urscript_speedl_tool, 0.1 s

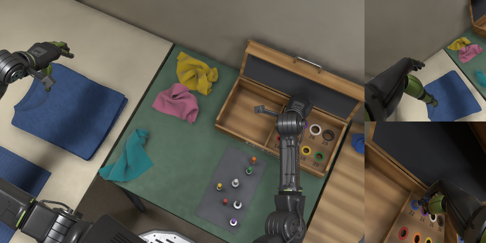R 308 1441 558, 9 99 4, 44 -8 89, 0, tips 13 42 123, 22 48 123, 4 61 126, -10 43 55, -22 42 50. L -402 1146 584, 0 100 0, -45 0 -90, 96, tips 15 12 123, 21 -106 124, 4 -106 125, -13 -107 122, -28 -104 102. Base. Camera 2371, -4 94 35, 100 4 0

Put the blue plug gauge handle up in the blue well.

speedl(in_tool([0.001, -0.002, 0.016, 0.00, 0.00, 0.00]), a=5) # right
rq_move(255) # right
set_thumb([0.000, 0.000, 0.000]) # right
set_index([0.000, 0.000, 0.000]) # right
set_middle([0.000, 0.000, 0.000]) # right
set_ring([0.000, 0.000, 0.000]) # right
set_little([0.000, 0.000, 0.000]) # right
speedl(in_tool([0.000, 0.000, 0.000, 0.00, 0.00, 0.00]), a=5) # left
rq_move(0) # left
set_thumb([0.000, 0.000, 0.000]) # left
set_index([0.000, 0.000, 0.000]) # left
set_middle([0.000, 0.000, 0.000]) # left
set_ring([0.000, 0.000, 0.000]) # left
set_little([0.000, 0.000, 0.000]) # left
set_base([0.000, 0.000, 0.00])
